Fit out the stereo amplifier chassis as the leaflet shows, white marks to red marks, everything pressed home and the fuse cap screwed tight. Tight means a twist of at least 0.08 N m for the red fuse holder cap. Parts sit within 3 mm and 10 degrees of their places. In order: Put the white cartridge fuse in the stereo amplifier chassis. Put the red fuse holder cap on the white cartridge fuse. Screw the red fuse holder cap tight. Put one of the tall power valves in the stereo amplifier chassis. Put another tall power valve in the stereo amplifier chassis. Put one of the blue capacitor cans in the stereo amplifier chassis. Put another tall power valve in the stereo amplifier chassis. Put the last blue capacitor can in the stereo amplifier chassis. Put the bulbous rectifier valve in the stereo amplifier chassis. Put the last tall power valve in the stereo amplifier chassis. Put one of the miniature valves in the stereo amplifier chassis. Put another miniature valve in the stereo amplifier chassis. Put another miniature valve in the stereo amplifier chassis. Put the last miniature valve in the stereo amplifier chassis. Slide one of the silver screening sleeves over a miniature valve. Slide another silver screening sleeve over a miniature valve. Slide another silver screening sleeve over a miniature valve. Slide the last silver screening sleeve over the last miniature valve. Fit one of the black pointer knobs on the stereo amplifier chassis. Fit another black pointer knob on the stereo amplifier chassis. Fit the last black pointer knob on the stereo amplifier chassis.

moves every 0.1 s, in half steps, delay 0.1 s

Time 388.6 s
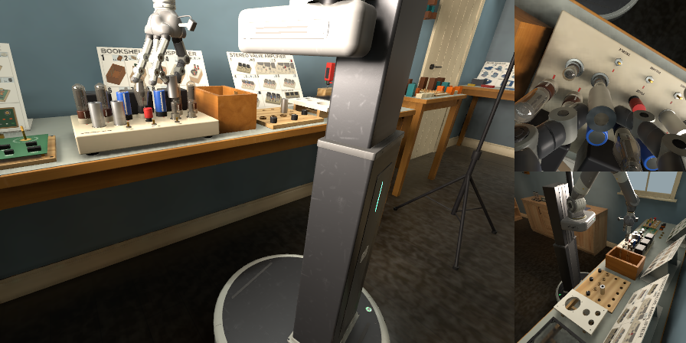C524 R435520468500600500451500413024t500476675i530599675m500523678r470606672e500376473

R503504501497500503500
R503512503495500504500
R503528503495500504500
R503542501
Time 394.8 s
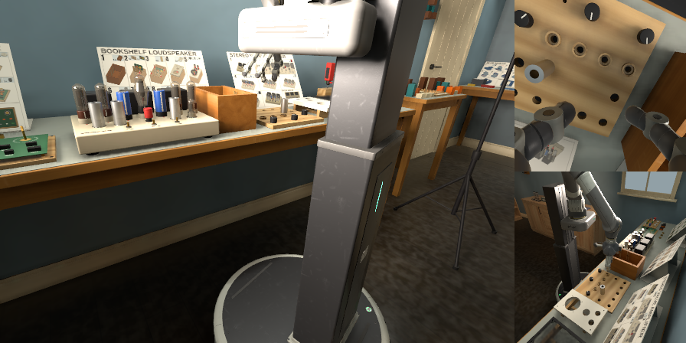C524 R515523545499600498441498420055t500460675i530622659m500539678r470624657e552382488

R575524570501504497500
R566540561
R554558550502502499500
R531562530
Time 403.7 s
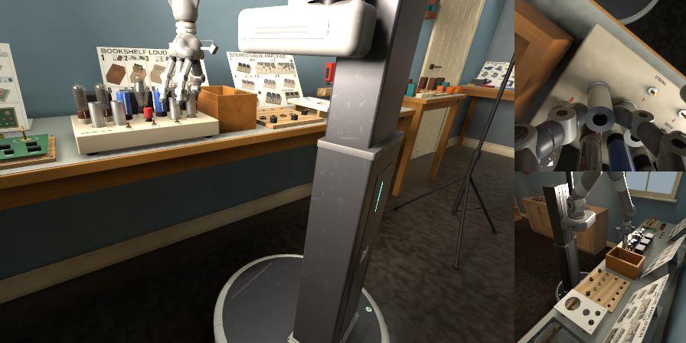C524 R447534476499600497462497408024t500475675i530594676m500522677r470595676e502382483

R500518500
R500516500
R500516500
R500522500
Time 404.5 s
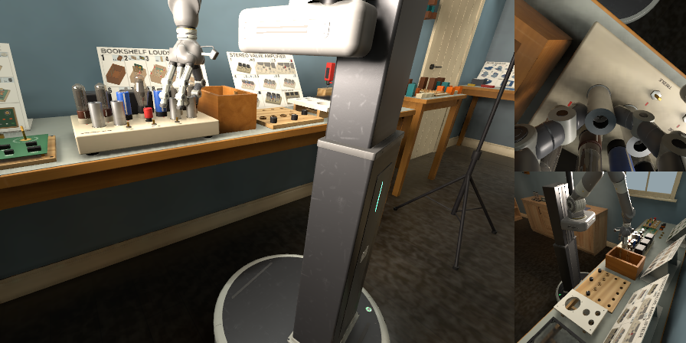C524 R447538476499600497462497407024t500475674i530594676m500522677r470595676e499385484

R500492500
R500490500
R501490502
hold
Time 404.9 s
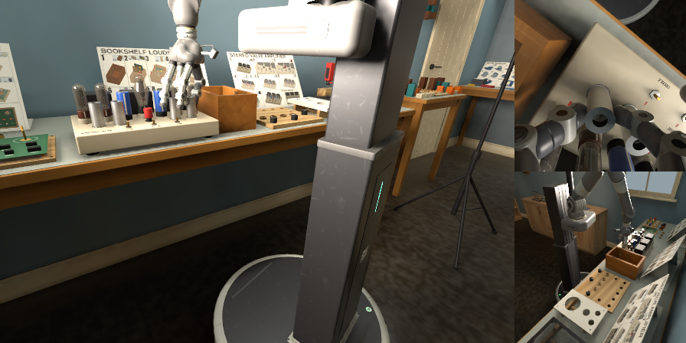C524 R447537476499600497462497408024t500475675i530594676m500522677r470595676e500384484

hold
R500492500t500516494m500475490
R500494500t500499500m500499500
Rt500498500m500501500
Rt500497500m500502500
Rt500497499m500503499
R500494500t500492500i500509496m500509500r500508496
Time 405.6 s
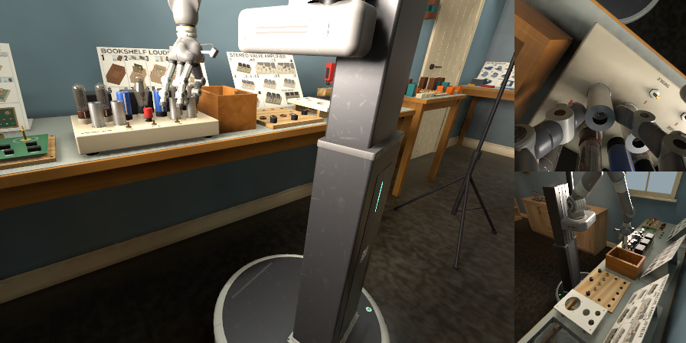C524 R447536476499600497462497408030t500472675i530594676m500525678r470595676e500384484

R500470500t500490501i500519490m500512500r500517491
R502442499t500492501m500509500r500519489
R502416499i500516490m500505500r500515490
R503400501500502500500i500514490r500510493
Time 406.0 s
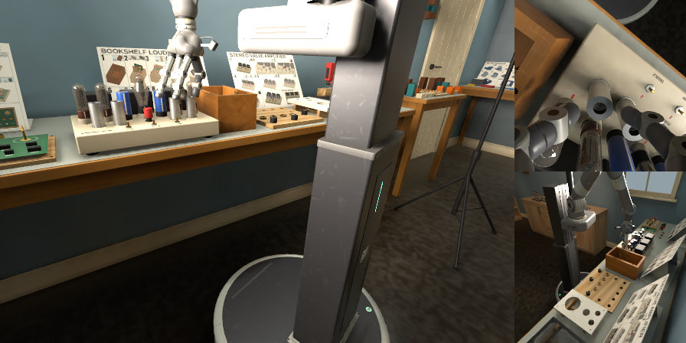C524 R447529476499600497462497408048t500464676i530609668m500535678r470609669e505380481

R514398506497506499500i500511491r500510492
R531410513497514499500r500508493
R561452527499526498500i500503497r500506495
R586494538499538498500
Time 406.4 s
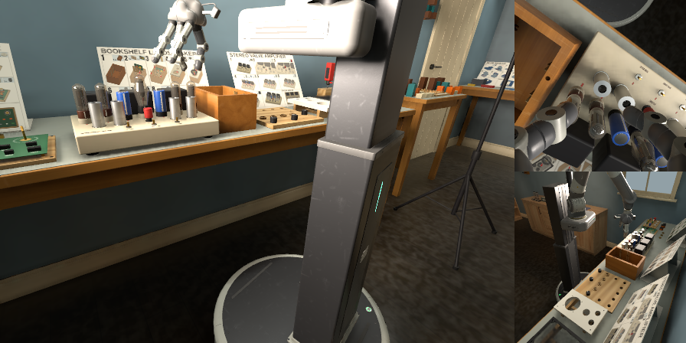C524 R450508478499600497457497410051t500462676i530623659m500536678r470622659e519368469

R599516546497542499500i500501499r500504496
R600520550497544499500r500502498
R598522549499544498500e532496496
R596522549501544496500r500503497
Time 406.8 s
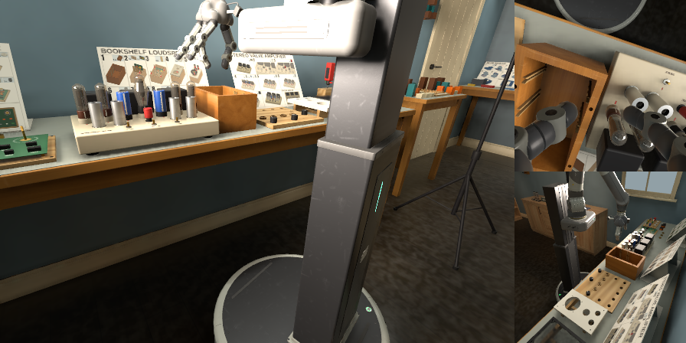C524 R470509488498600496432496427051t500462676i530624657m500536678r470623658e528365462

R595522554501544496500r500503497
R593520554501542497500
R592520557501542497500
R590520559501544497500
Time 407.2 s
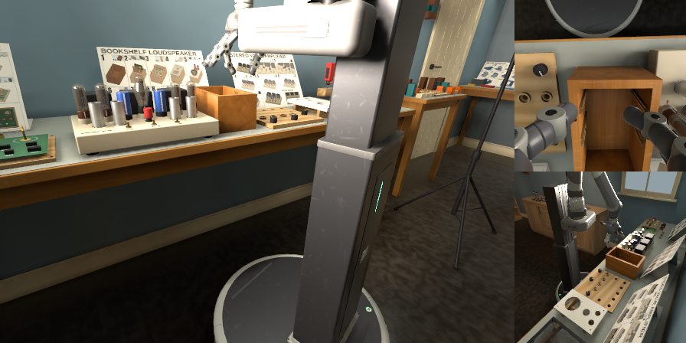C524 R491514499499600497412497453051t500462676i530624657m500536678r470622659e535365463

R589522562501544497500
R587522562501542497500
R586520565501542497500
R585520567501544496500
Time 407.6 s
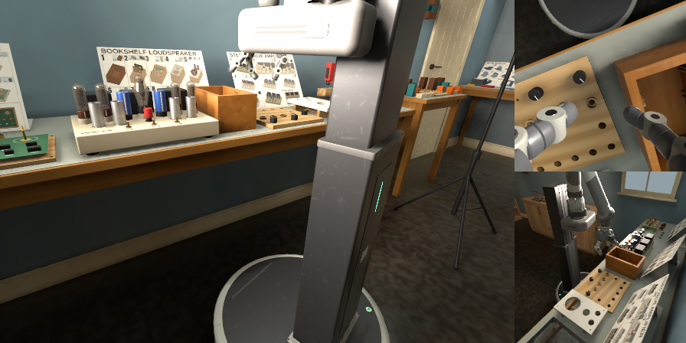C524 R511519513498600497401498485051t500462676i530624657m500536678r470622659e542368469

R581522570501544496500
R580522571503542497500e533528538
R580520573503542497500
R581520575503542497500
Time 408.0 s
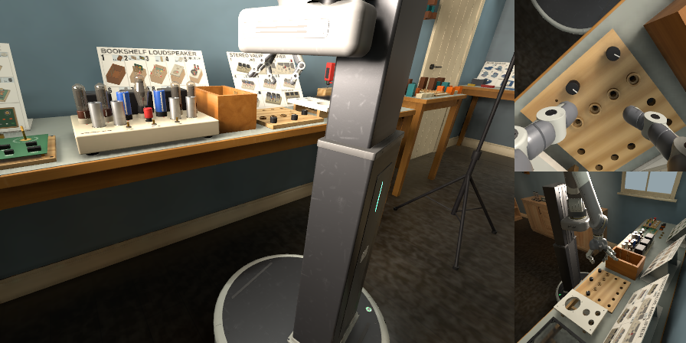C524 R529524528499600497402500519051t500462676i530624657m500536678r470622659e549373477

R575522577504542499500
R571522578504542499500
R571526578501540497500
R565538572501536497500
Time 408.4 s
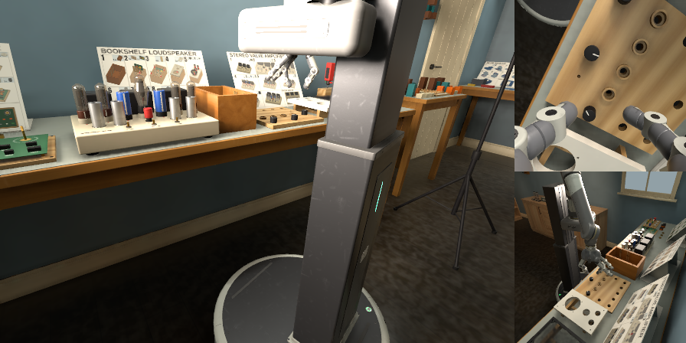C524 R546529545499600499413500550051t500462676i530624657m500536678r470622659e555381486

R544566551502526499500
R521588527504514499500
R507582510
R499562503
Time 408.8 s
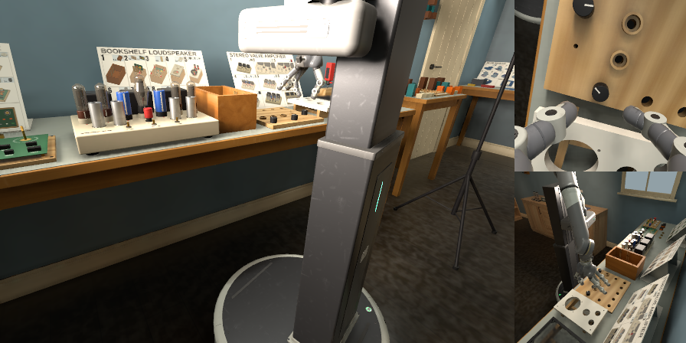C524 R556543557500600499425501567051t500462676i530624657m500536678r470622659e559394498

R497532499
R497510499
R497500499
hold
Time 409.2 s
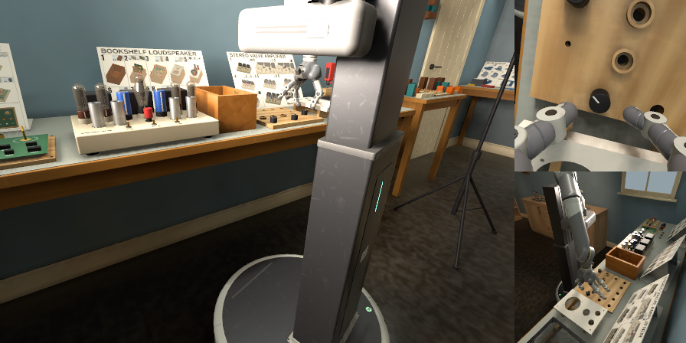C524 R556551557500600500425500567051t500462676i530624657m500536678r470622659e559399503

hold
hold
R499510498t500505500m500495500r500503498
R499520498
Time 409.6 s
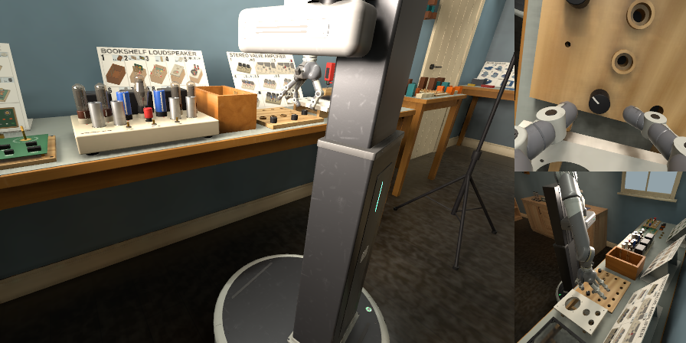C524 R556551557500600500425500566051t500462676i530624657m500536678r470622659e559399503

R500526500t500505500
R500526500t500501500m500499500
R500520500t500507499i500497503m500490498r500498502
R500514500t500502500i500501500m500498500r500501500
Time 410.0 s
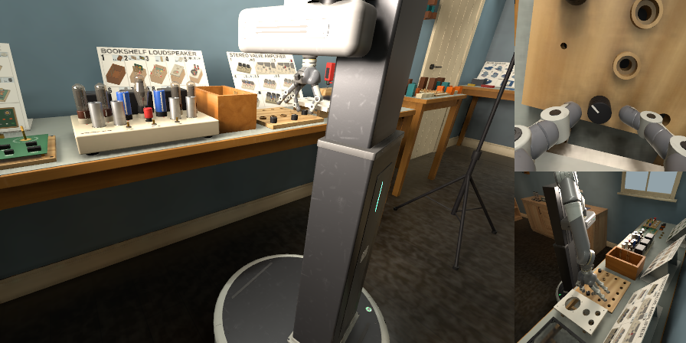C524 R556557557500600500425500566042t500467676i530624657m500532678r470624657e559403505

Rt500506498i500498502m500491498r500498502
Rt500499500i500501499m500503501r500501499
hold
Rr500503497
